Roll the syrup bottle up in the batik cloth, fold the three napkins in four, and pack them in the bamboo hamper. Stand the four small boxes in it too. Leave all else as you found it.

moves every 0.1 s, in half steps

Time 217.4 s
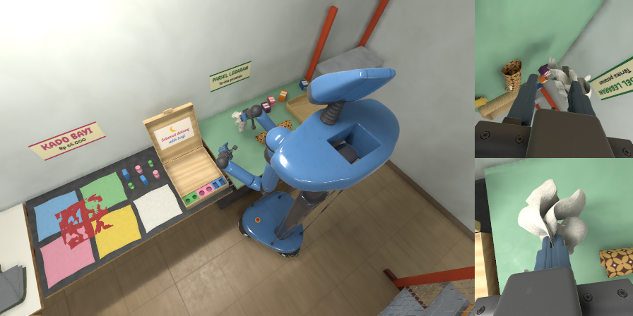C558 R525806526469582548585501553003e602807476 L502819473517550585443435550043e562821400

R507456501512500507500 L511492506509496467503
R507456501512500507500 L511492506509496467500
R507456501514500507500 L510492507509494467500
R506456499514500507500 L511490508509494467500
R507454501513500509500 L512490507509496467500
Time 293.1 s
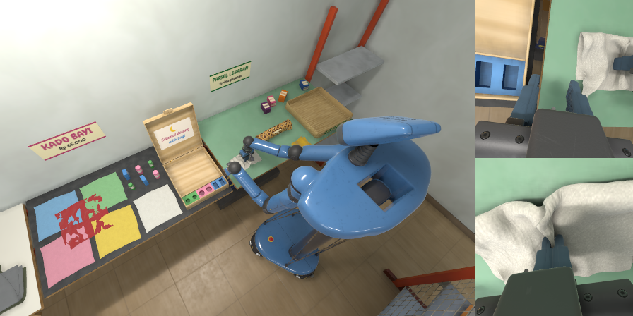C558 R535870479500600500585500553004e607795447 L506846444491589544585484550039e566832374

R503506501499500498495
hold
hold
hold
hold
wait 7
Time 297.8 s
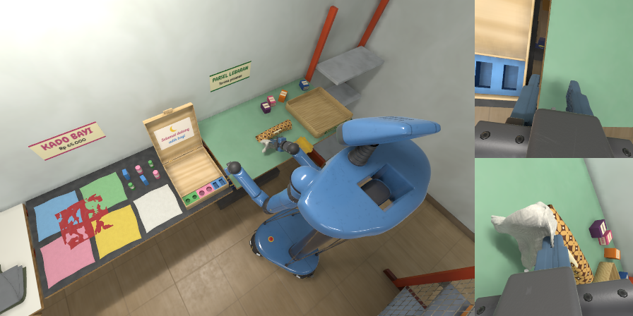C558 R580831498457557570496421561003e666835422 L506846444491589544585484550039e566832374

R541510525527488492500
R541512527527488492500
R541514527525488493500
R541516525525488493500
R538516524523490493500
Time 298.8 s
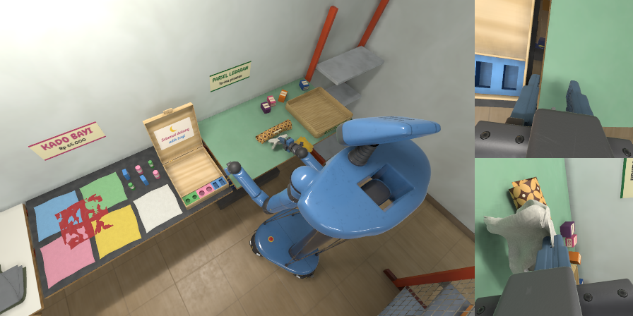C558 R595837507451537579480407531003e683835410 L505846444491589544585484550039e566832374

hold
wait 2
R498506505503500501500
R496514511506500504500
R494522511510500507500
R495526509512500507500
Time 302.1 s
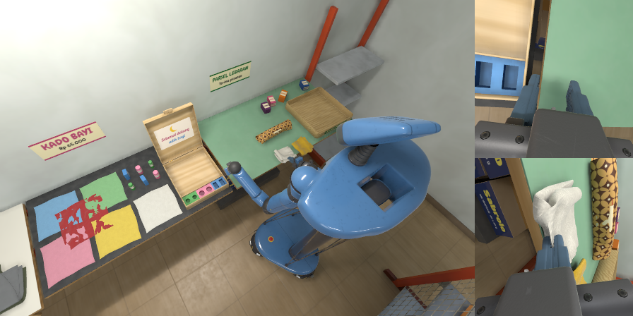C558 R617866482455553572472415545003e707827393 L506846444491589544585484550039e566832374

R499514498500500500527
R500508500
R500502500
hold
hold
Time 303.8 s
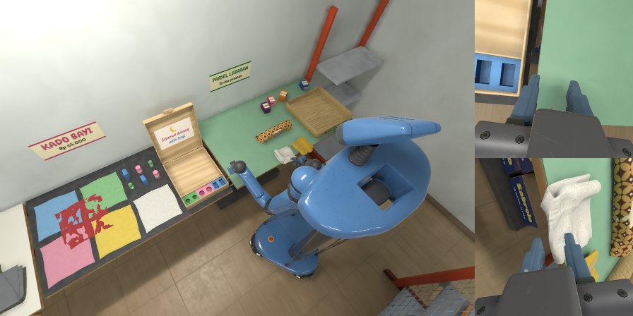C558 R622860474463573558463432563030e708826392 L510841444485587546586489550041e569833373

R499446498480512500500 L512486501502500504504
R498448505481518507500 L512486501502498504500
R499454512484524512500 L511486499502498504500
R497456517485528516500 L511486499502500504500
R495458522485528516500 L512486501503500505500
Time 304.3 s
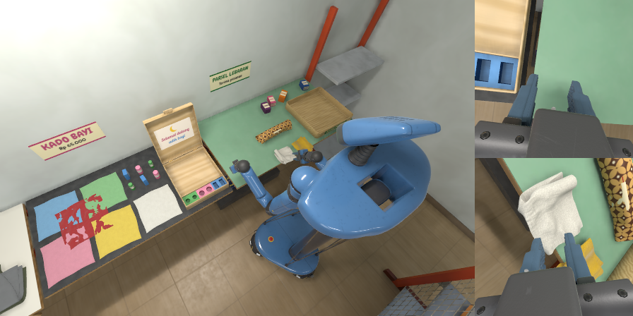C558 R622847477467579552484441579030e698830397 L513837444481586547586491551043e571833372

R492460526485526516500 L512486501
R492464526485526516500 L512486501502500504503
R493468523485528516500 L512486501502498504500
R492468521487528515503 L513486500502498504500
R493470519487526515500 L513486500502500504500
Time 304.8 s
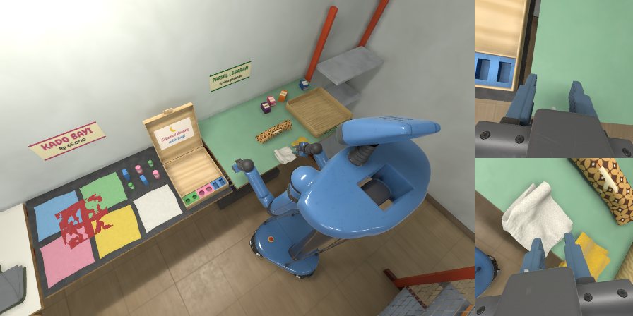C558 R619837483468581550514452586030e686834406 L516833444478585548586493551046e573834371

R495474518488526517505 L511486499503500505500
R495476518489528519500 L511486499
R494476516491528518503 L512486501502500504500
R494474516491528518500 L512486501502498504500
R494476516491528518503 L512486501502498504500
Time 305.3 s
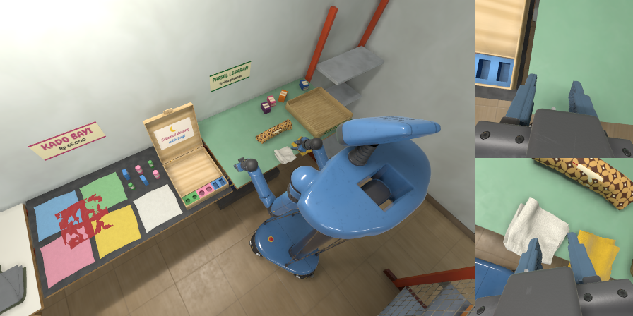C558 R618831487468580550541464584038e679835413 L519830444474583550585495552046e574834370

R494478516491528518500 L513486500503500505500
R494478516489526519503 L513486500503500505503
R493480514489526519500 L511486499
R493482514491528518503 L511486499502500504500
R495484513491528518500 L512486501503500505500
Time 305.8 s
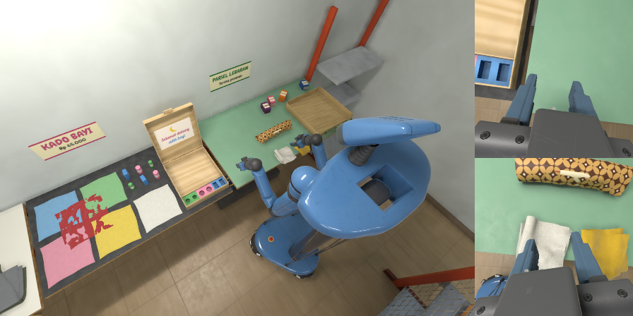C558 R616825492467579551569483570047e673835419 L523826444470580551585498552048e576834370

R495486513491526518500 L512486501502498504504
R495488513491526518500 L511486499502498504500
R496492511490524516503 L512488501502500504500
R496494506493518512500 L509492500
R495496504495512509500 L504494500501500502500
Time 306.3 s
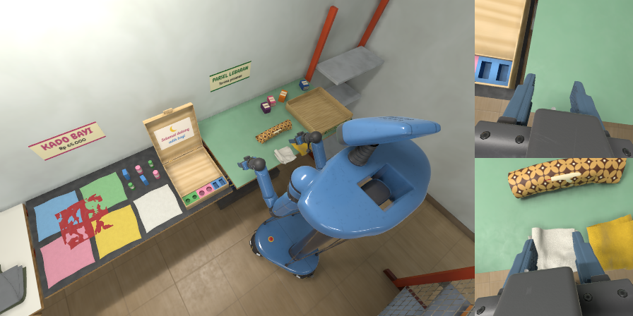C558 R615823495467579552584499555050e670835423 L525823445467579552585500553050e577834369

L502496499
R500498500500502500500 L502498499
hold
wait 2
B500501500
B500504500
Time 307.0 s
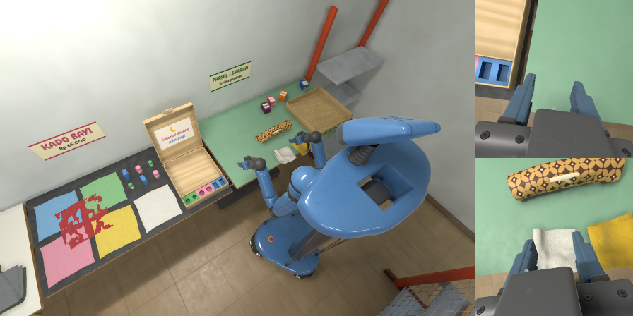C558 R615822495467579552585500553050e670835423 L526823444467579552585500553050e577834369

R500500500 B500507500
B500511500
B500513500
B500516500
B500519500
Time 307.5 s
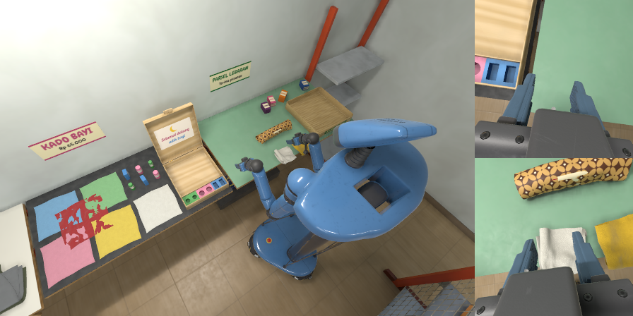C558 R611823492467579552585500553050e664835420 L521823442467579552585500553050e572834366

B500522500
B500524500
B500526500
B500529500
B500532499
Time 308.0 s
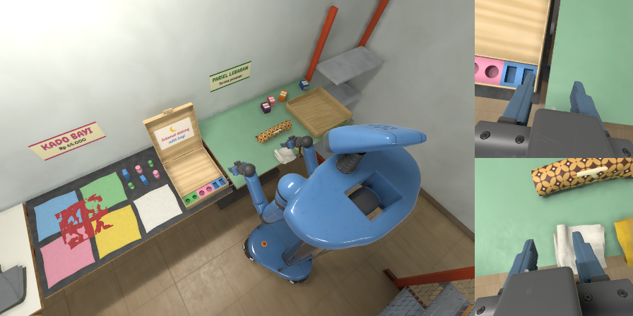C558 R598823485467579552585500553050e653835413 L509823434467579552585500553050e560834359

B500535499
B500537500
B499540500
B499542500
B500544500
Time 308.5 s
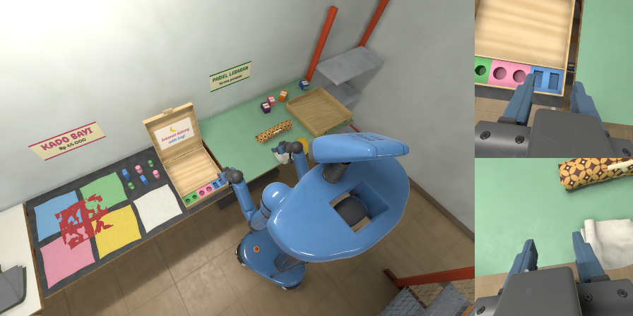C558 R583823475467579552585500553050e635835401 L493823424467579552585500553050e542834347

B500546500
B500548500
B500550500
B500551500
B500553499
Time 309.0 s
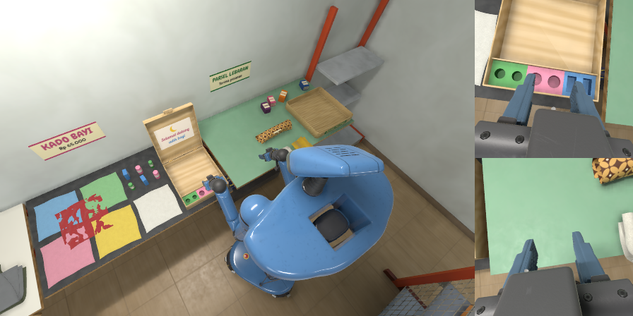C558 R558823459467579552585500553050e612835387 L468823409467579552585500553050e520834333

B500555499
B500557500
B500558500
B500560500
B499561500
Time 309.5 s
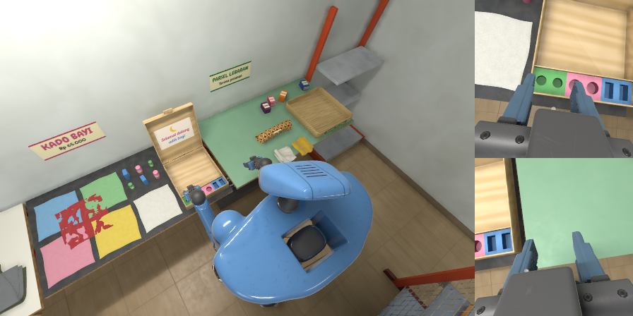C558 R534823444467579552585500553050e586835370 L445823394467579552585500553050e493834317

B499562500
B500562499
B500563499
B500563500
B500564500
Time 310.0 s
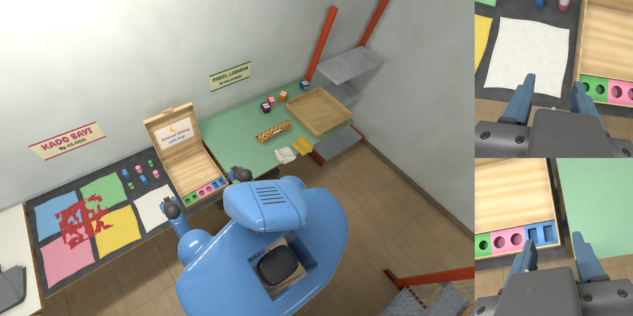C558 R505822426467579552585500553050e557835352 L416823376467579552585500552050e464834298

B500565500
B499566500
B499565500
B500565499
B500565499
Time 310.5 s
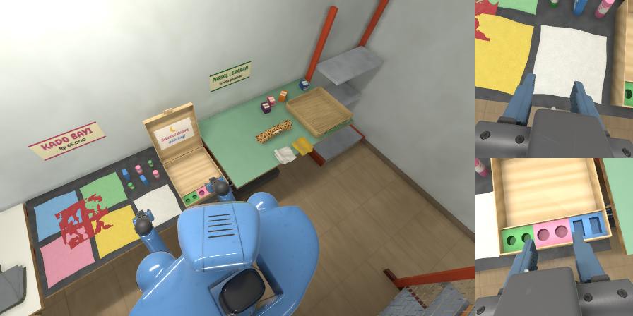C558 R472822405467579552585500553050e526835333 L382823355467579553585500552050e433834279

B500565500
B500564500
B500563500
B500563499
B500562499
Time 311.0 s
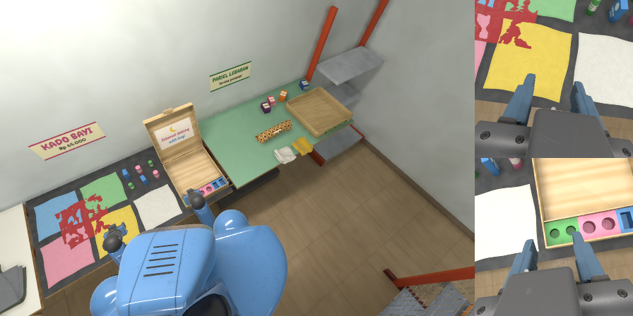C558 R442822386468579552585500553050e496835314 L352823336467579553585500552050e403834261

B500561500
B499560500
B500559500
B500558500
B500557500
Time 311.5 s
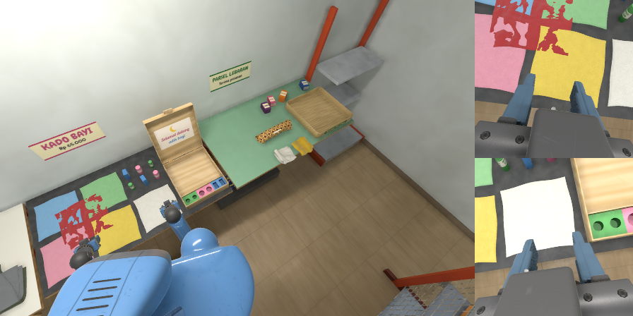C558 R414822369468579552585500553050e468835297 L324823319467579553585500552050e375834244

B500555499
B500553499
B500551500
B499550500
B499548500
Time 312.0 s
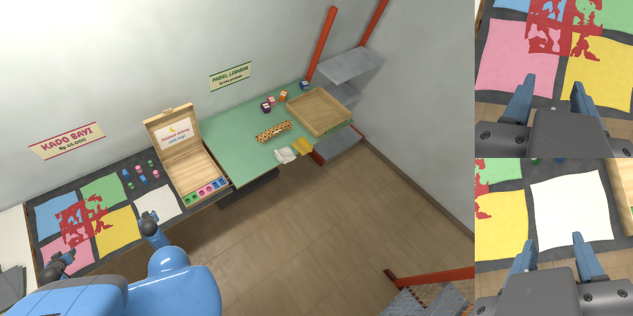C558 R391823355468579552585500553050e443835281 L302823305468579553585500552050e350834228

B500546500
B500544500
B500541500
B500539500
B500536500
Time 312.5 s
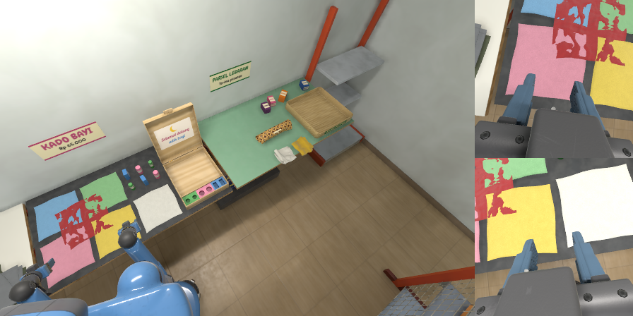C558 R369822341468579552585500553050e423835269 L279823291468579553585500552050e330834216

B500534499
B500532500
B500530500
B500526500
B500523500
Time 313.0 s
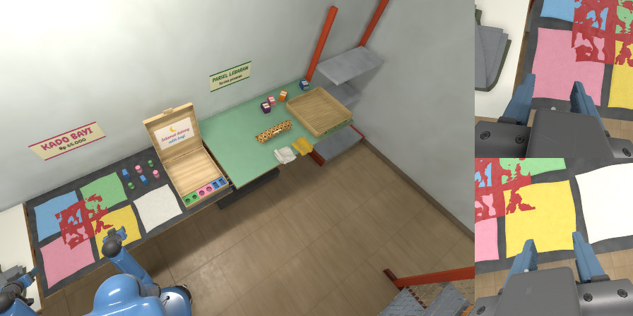C558 R354822332468579553585500552050e409835260 L264823283468579553585500552050e315834207

B500521500
B500519500
B500515500
B500512500
B500510500
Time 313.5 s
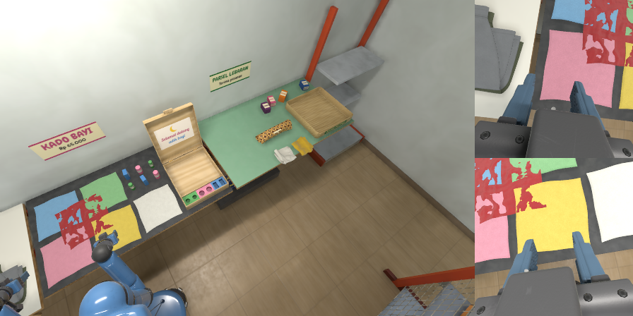C558 R347822328468579552585500553050e401835255 L257823278468579553585500552050e307834202

B500507500
B500504500
hold
hold
hold
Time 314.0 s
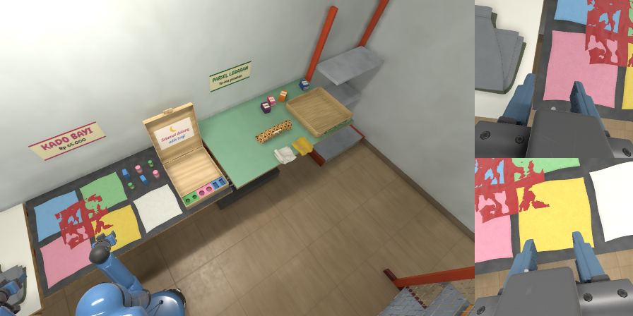C558 R345822326468579552585500553050e399835254 L255823277468579553585500552050e306834201

hold
hold
R482510495496500497496
R463522491491500495486
R442536490487500491500
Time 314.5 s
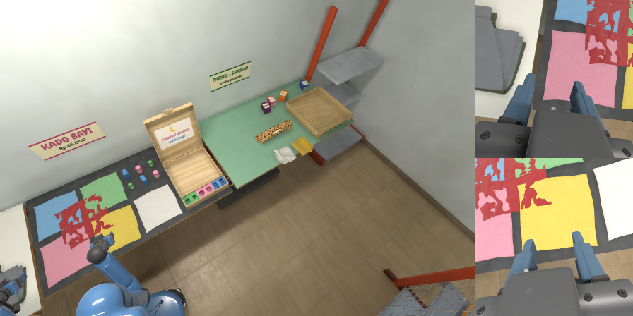C558 R341825325469581550585500553050e397835255 L255823277468579553585500552050e306834201

R427546486481500489476
R417552484479500488500
R415554484478500486486
R420554485475498485500
R424550485475498485493
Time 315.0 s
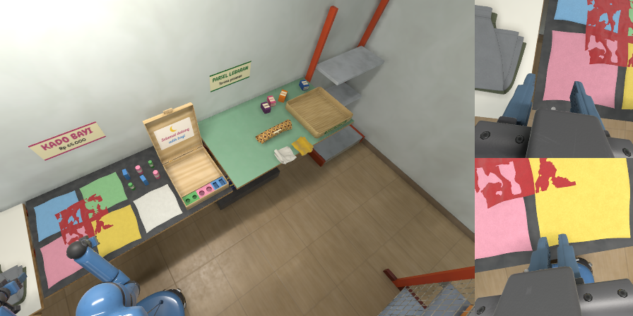C558 R319839322480592533585499553014e383831263 L255823277468579553585500552050e306834201

R433546485474500486500
R444542489474500486495
R456532492479500488500
R471522496487500491500
R488510497494500496500
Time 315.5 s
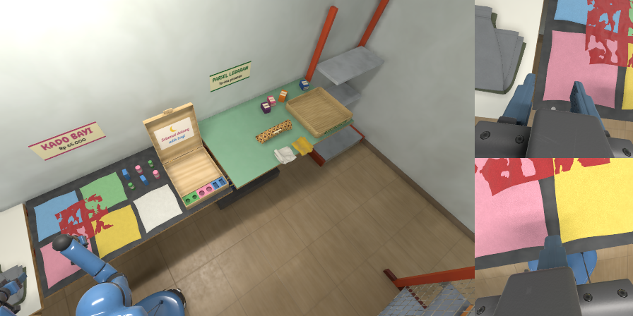C558 R305850319493599513585499553000e370825271 L255823277468579553585500552050e306834201

hold
R500498500
hold
R499500503
R491506513
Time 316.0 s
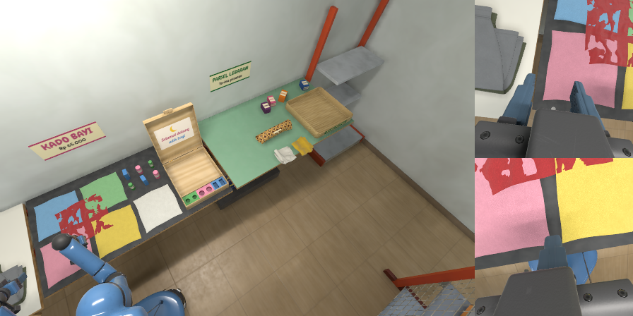C558 R305850319493599512585500553000e369825271 L255823277468579553585500552050e306834201

R482514528501500502500
R473526546504500503500
R464536561506500504500
R459544568507500506500
R457550569507500506500
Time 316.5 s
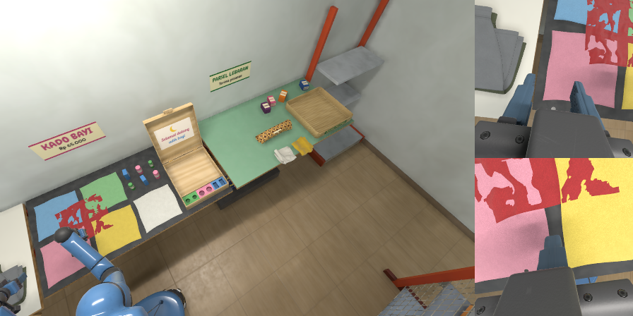C558 R297858332490598515585500552000e364820277 L255823277468579553585500552050e306834201

R459554568507500506500
R460556565509500505500
R462556560507500506500
R467554553
R477544540504500503500
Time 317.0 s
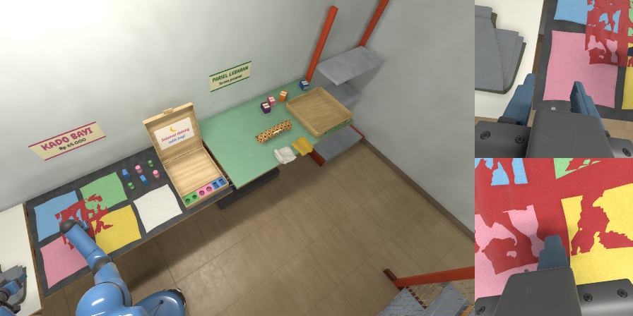C558 R286874349487597520585501552000e356810287 L255823277468579553585500552050e306834201

R483530526
R491516513
hold
hold
hold
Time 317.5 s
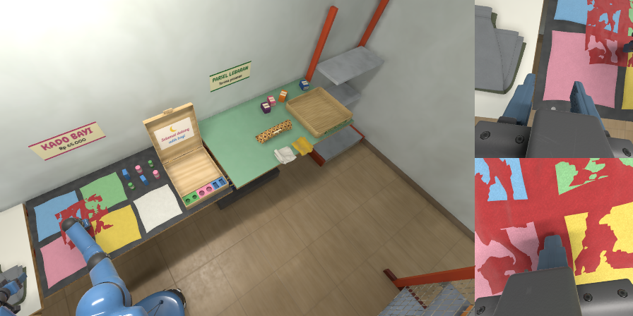C558 R284878353486597521585501552000e352805291 L255823277468579553585500552050e306834201

hold
R500502500
R500506500
R500506500
R500506500
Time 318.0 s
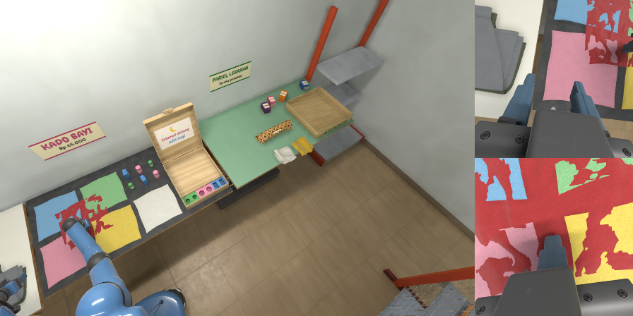C558 R284879353486597521585501552000e352804291 L255823277468579553585500552050e306834201

R502506499
R502506499
R500506500
R500506500
R499506498
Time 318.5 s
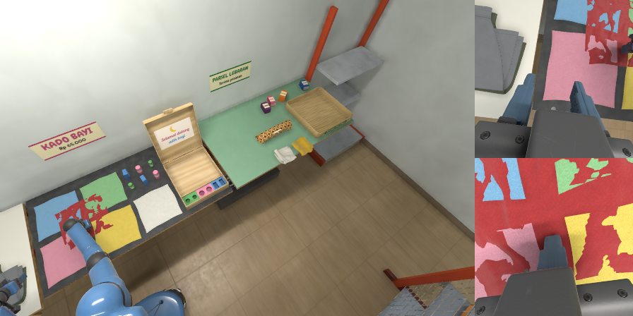C558 R284881353486597521585501552000e352804291 L255823277468579553585500552050e306834201

R499506498
R500506500
R500506500
R500500500
hold
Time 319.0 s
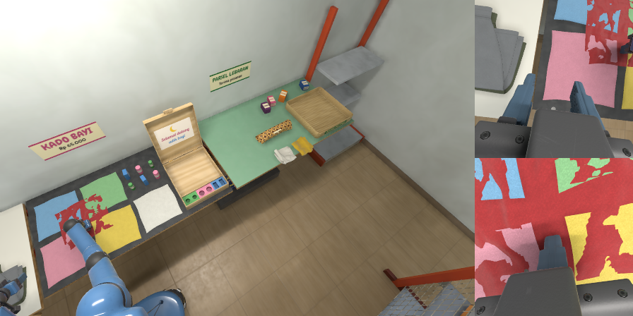C558 R284882353486597521585501552000e351803291 L255822277468579553585500552050e306834201

hold
hold
hold
hold
hold
R502502499
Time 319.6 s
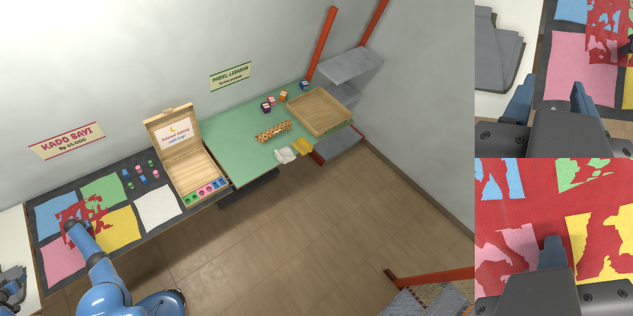C558 R284882353486597521585501552000e351803291 L255823277468579553585500552050e306834201

R502502499502498499500
R505504496
R512504483499500498500
R520504471496500497500
R527504459494500496500
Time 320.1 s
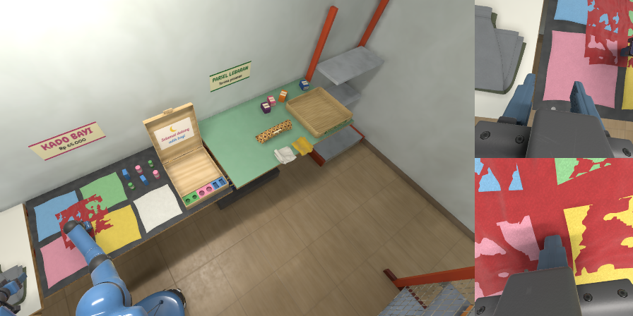C558 R286882350487597521585500553000e354808288 L255823277468579553585500552050e306834201

R533504449494500496500
R533504449
R531504452496500497500
R527506454494500496500
R525506455494500496500
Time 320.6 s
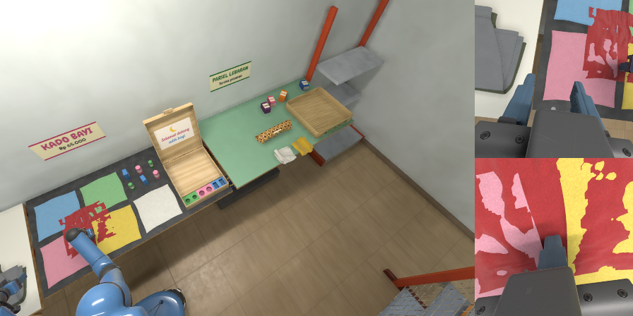C558 R293882339489598518585500553000e363819279 L255823277468579553585500552050e306834201

R526506457494500496500
R523506460494500496500
R518506467
R515506475496500497500
R508504485
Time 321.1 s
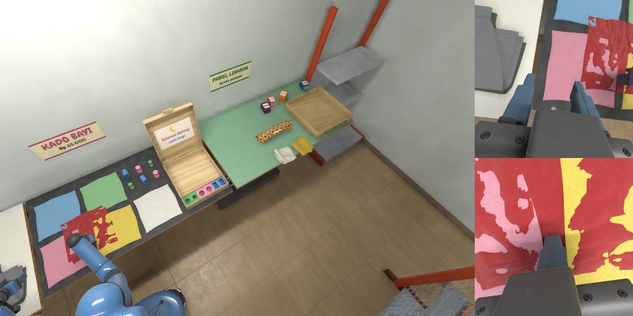C558 R298882330491598515585500553000e368823274 L255823277468579553585500552050e306834201

hold
R503504496
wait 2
R505506491
R509506482497500499500
R514506474496500497500
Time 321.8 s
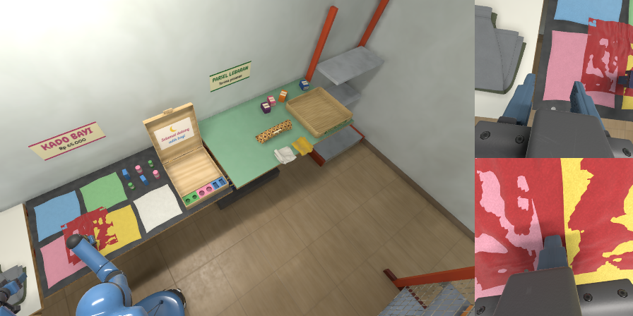C558 R299882328491599514585500553000e369824273 L255823277468579553585500552050e306834201

R518506467494500496500
R520506462494502496500
R522506459494502496500
R523506460494500496500
R523506460494500496500
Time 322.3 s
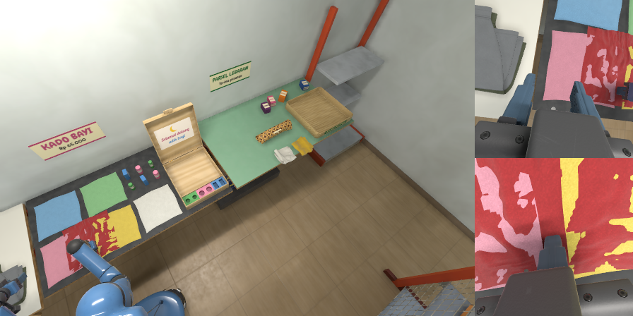C558 R304882319494599510585500552000e374827268 L255823277468579553585500552050e306834201

R524506462493500494500
R521506466
R516506473496500497500
R512506479496500497500
R508506485496500497500
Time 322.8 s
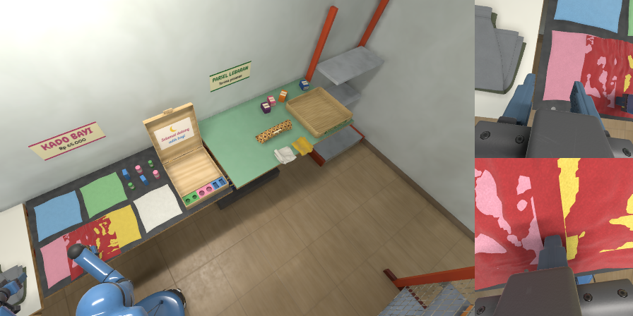C558 R308882311496600507585500552000e378829264 L255823277468579553585500552050e306834201

hold
hold
hold
R507506490497500499500
R510506484
R514506478
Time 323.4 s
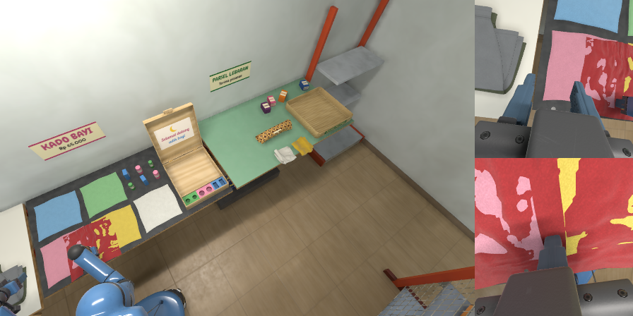C558 R309882310496600506585500552000e379830264 L255823277468579553585500552050e306834201

R518504472497500499500
R520504468496500497500
R520504471
R516504477497500499500
R511504481
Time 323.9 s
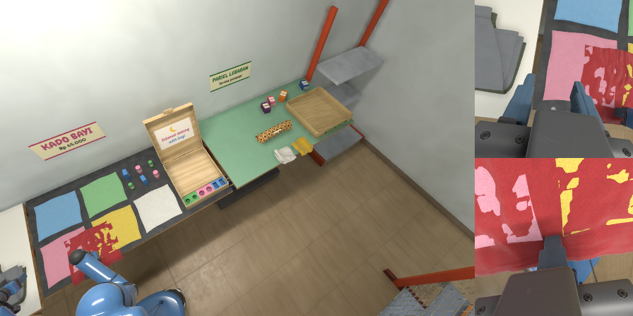C558 R313882303497600504585500552000e383832260 L255823277468579553585500552050e306834201

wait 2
R503504496
hold
L502500499
R503498496 L505508497501496497500
R504490498500498500500 L511520495505492496500
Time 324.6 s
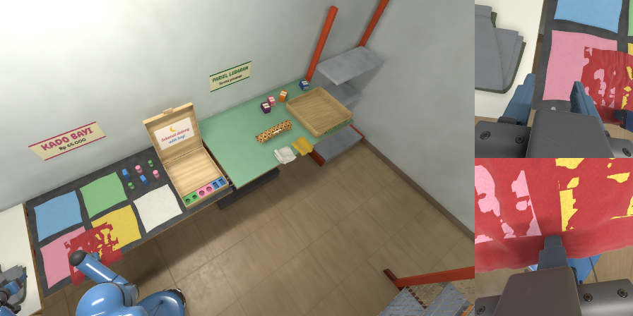C558 R314882302497600504585500552000e384832259 L255823277468579553585500552050e306835200

R500478500503498501500 L521532492507488492500
R500470500505498502510 L526540490510482489497
R503470501510492502506 L528544489512480488500
R504472500512482501508 L530548488514480487500
R507470501514474502500 L532548487513478485500
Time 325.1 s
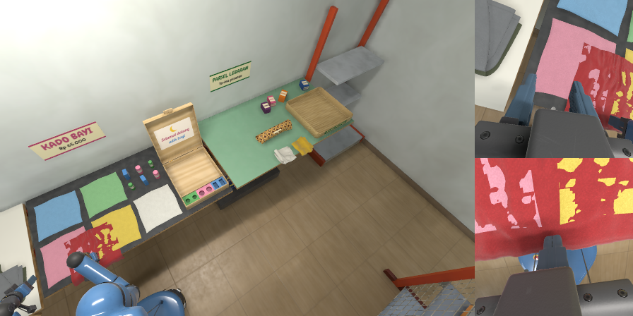C558 R315875302495599510581498559002e386833258 L262835274467577555574486565047e316835186

R511470499516470501508 L532544487513478485500
R514472498518470500500 L529542491511478486500
R518472496518470500505 L529540491511478486500
R522474494516470501500 L529538491514478487500
R522476496516470501504 L529534491514480487497
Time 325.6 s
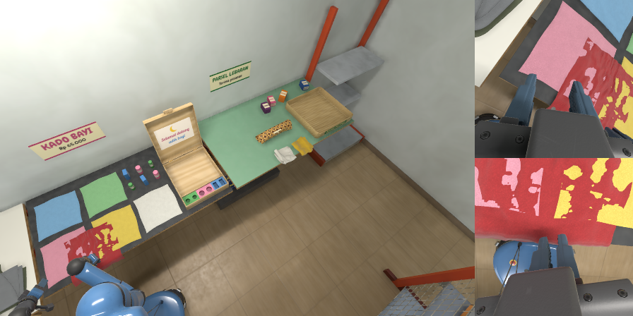C558 R319867301489597524561488578013e393834253 L270846271465575556556468577047e322833171

R524480495516470501500 L529530491513480485500
R523484493516470501503 L529528491513480485500
R523488493518470500500 L529524491514480487500
R524490495518470500503 L529520491516480486500
R524494495520472500500 L529518491515482484500
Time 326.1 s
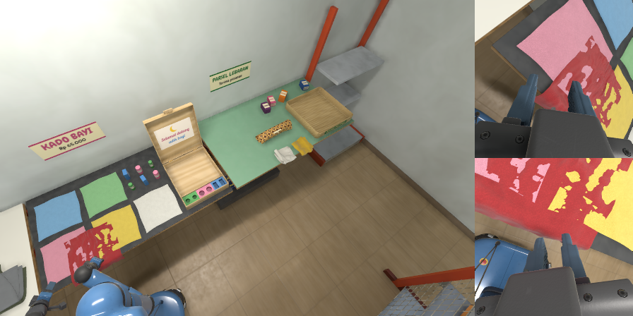C558 R325863300480592534537474589023e405835247 L278853269464572559535452580044e323829160

R526498494522474496504 L528518489515482484500
R528502494523474493500 L528516489516480486500
R531502494523474493503 L529516491516480486497
R531504494523476493500 L527514492516480486500
R532506494523476493503 L525514493516480486500
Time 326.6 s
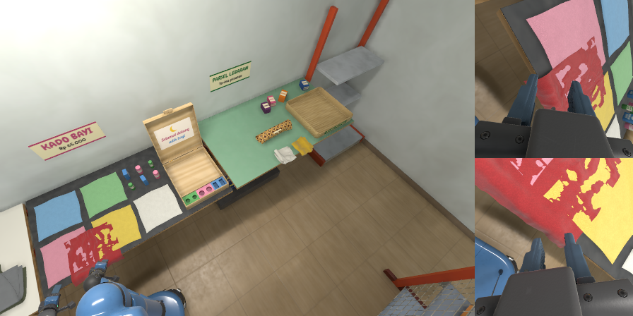C558 R333863298474584548512454588030e420834241 L286858266462569562513437577041e318826151

R532506494523474493500 L524518495515482484500
R531506494523474493503 L523520498515482484500
R529510495523476493500 L520520500516480486500
R529512500523476493503 L518522500516480486500
R524512504523476493500 L516526506516482486500
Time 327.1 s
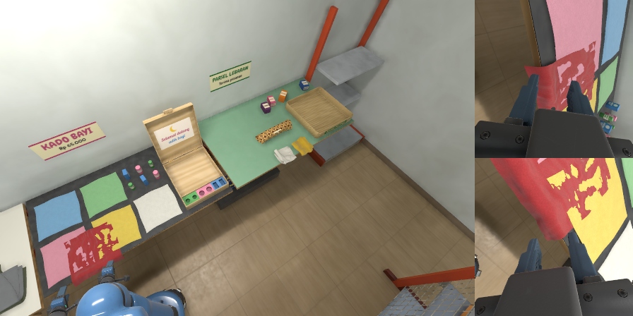C558 R342866297467574559489435575039e436829236 L292863265460565565490427567041e310824147

R520514506523476493500 L513530509516484488500
R518520509523480493500 L511534510515488491500
R515528513522484496500 L511538510515490491500
R512538512521486497500 L510542511514490491500
R511546510519488498500 L509540509514490493500
